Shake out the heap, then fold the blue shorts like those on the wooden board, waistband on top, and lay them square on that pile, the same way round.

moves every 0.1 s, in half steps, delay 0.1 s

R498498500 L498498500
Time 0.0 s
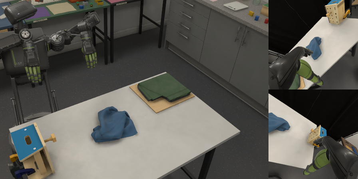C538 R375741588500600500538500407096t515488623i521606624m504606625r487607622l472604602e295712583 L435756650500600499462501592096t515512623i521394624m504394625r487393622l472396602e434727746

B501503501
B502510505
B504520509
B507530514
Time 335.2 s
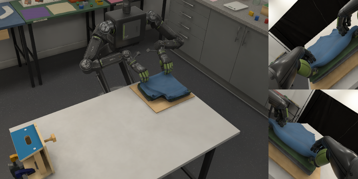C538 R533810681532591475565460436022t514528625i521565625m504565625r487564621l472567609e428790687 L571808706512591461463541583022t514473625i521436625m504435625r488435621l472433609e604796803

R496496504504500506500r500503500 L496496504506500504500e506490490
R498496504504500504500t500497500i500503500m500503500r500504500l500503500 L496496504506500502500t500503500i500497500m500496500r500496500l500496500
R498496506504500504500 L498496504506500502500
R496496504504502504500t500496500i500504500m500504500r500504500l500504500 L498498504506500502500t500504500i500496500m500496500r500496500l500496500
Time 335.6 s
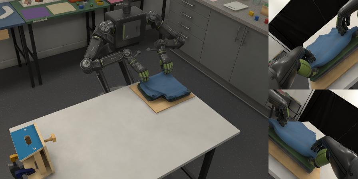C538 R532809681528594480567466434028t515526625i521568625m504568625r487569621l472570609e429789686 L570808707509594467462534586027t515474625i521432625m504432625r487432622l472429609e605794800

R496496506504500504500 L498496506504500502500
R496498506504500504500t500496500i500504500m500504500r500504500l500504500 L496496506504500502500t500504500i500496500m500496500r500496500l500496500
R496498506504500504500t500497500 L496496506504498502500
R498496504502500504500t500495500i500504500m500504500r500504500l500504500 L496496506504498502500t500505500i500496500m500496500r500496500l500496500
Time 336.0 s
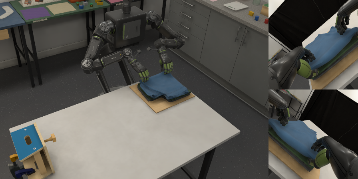C538 R532809682525595483568470433036t515522625i521572625m504572625r487573622l472575609e430788685 L570808708508595470461530587035t515478625i521428625m504428625r487427622l472425609e605794799

R496496504502500504500 L496498506504500502500
R496498506502500504500t500496500i500503500m500503500r500503500l500504500 L498498506504500502500t500504500i500496500m500497500r500497500l500497500
R496498506502500502500t500498500i500502500m500502500 L498496506504500502500i500498500
R496498506504500502500 L496496506504500502500
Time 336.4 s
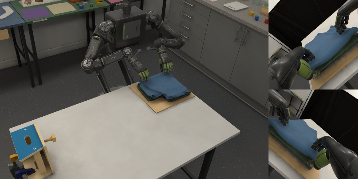C538 R531809683522596485569473432045t515517625i521576625m504576625r487577622l472579609e431787684 L569808709506596473460527588044t515483625i521424625m504424625r487423622l472421609e605794798

R496498504
R498496504t500499500i500501500m500501500r500501500 L498496504i500499500m500499500r500499500l500499500
R498488504 L498490504500502500500
R498478504500498500500t500499500i500501500m500501500r500501500l500501500 L498480504t500501500i500498500m500499500r500498500l500499500
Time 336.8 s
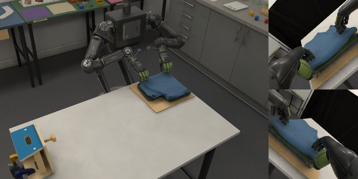C538 R530809684521597486569475432047t515516625i521577625m504578625r487578622l472580609e431787684 L569807710506597475460525588046t515484624i521423625m504422625r487422622l472420609e605793798

R496474504t500499500i500501500 L498474504500502500500m500499500r500499500
R496472504500498500500t500498500i500502500m500501500r500501500l500501500 L498474504t500502500m500498500r500499500l501498500
R498472502500498500500i500501500 L500474504500502500500m500499500r500499500
R498472502500496500500i500501500m500502500r500502500l500502500 L500472502i500499500m500499500
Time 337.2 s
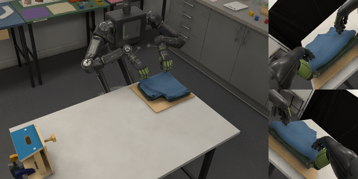C538 R530804684522597487570475433049t515515625i521579625m504579625r487579621l472581609e432785683 L568803710505597475461525589049t515485625i521421625m504421625r487421622l472419609e606792796

R498470500i500501500m500501500 L500470502502502500500m500499500r500499500
R498470500500498502500t500498500i500503500m500503500r500503500l500503500 L500470502502504500500t500503500i500497500m500497500r500497500l500498500
R498470500m500502500 L504470502502504500500
R498468496502496502500t500496500i500503500m500503500r500503500l501503500 L506470502502504502500t500504500i500496500m500497500r500496500l500497500
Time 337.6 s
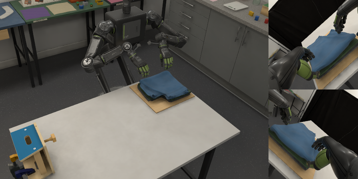C538 R530798684521597487571476434053t515513625i521580625m504581625r487581621l472584609e433782681 L569797710505597476463524590052t515487625i521420625m504419625r487419622l473417609e607789794

R496466492502496502500i500502500e500472488 L510468500502504502500m500498500
R496468488502496504500t500496500i500504500m500504500r500504500l500502500 L512466498504502502500t501504500i500497500m500497500r500497500l500498500
R497466484i500503500m500503500l500502500 L516466495504502502500l500498500
R497464482504498502500t500496500i500504500m500504500r500504500 L518466495504504500500t500504500i500497500m500496500r500497500
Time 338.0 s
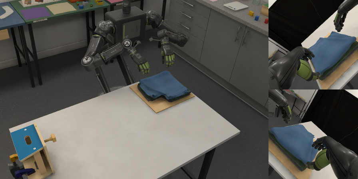C538 R529791682520597489574478436060t515510625i521584625m504584625r487585622l473587609e434777679 L571790710503598478465521591060t515491625i521416625m504416625r487415622l473413609e609785792

R495464478504496504500l500502499 L522464495504504500500
R495464474t500496500i500503500m500503500r500503500l500503499 L526462493502504502500t500503500i500496500m500496500r500496500l500496499e512470498
R495462472502498502500 L528462491504504502500
R495460470502496502500t501497500i500503500m500504500r500503500l500505498 L530462491t500504500i500496500m500497500r500496500l500496499
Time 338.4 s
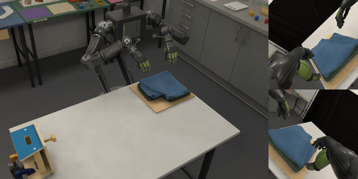C538 R528785678518598492575481437067t514506625i521588625m504588625r487588622l473588609e434772677 L575784709501598481468519593066t515494625i521413625m504412625r487412622l473412609e611779791

R495460466502496504500m500503500l500503499 L532462491502504502500t500503500
R495460464t500496500i500504500m500504500r500504500l500504499 L534460491504504502500t500504500i500497500m500496500r500497500l500497499
R495460464502498502500t500497500 L536458491504504500500m500497500
R495462464502496502500 L534460491502504500500
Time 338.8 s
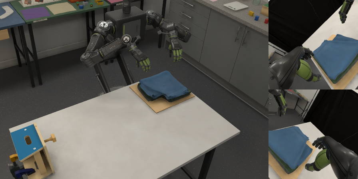C538 R528777671515599494577484438073t515503625i521591625m504591625r487591622l473592608e434767675 L581776707499599483471516594074t515498625i521409625m504409625r487408622l473408608e613773790

R497476478 L520476493
L506490500
R498496504 L500496502
hold
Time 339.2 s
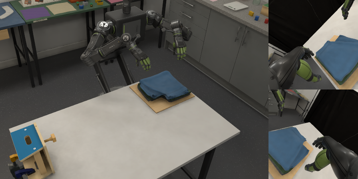C538 R527771664514599496578486440078t515500625i521593625m504593625r487594622l473593608e434765674 L587769705499599485472514595078t515500625i521407625m504407625r487407622l472405607e614770789

hold
hold
hold
hold
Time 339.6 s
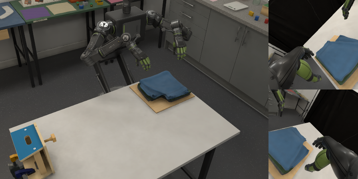C538 R527770665515599495578486440078t515500625i521593625m504593625r487594622l473593608e434765674 L587769705499599485472514595078t515500625i521407625m504407625r487407622l472405607e614770789

hold
hold
hold
hold
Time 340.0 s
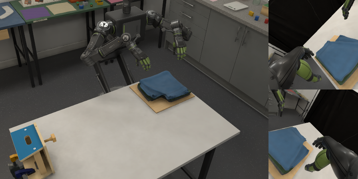C538 R527770665515599495578486440078t515500625i521593625m504593625r487594622l473593608e434765674 L587769705499599485472514595078t515500625i521407625m504407625r487407622l472405607e614770789

hold
hold
hold
hold
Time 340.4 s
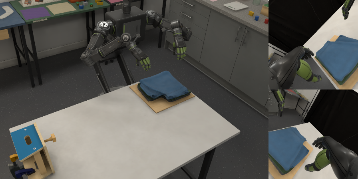C538 R527770665515599495578486440078t515500625i521593625m504593625r487594622l473593608e434765674 L587769705499599485472514595078t515500625i521407625m504407625r487407622l472405607e614770789

done
